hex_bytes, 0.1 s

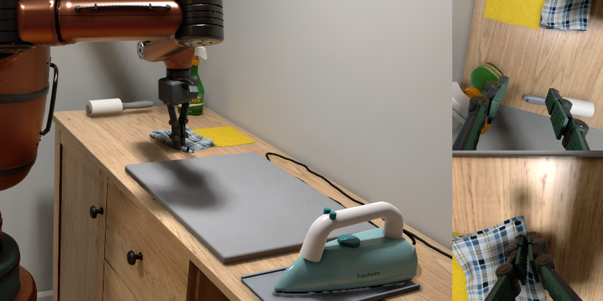R -73 586 1749, 7 99 8, -68 10 -72, 5. L -110 364 2018, 0 100 0, -86 0 -51, 58. Camera 1431, 3 32 95, 100 -10 0

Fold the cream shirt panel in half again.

7FE80C7DB800800800DBA800800800800800800940
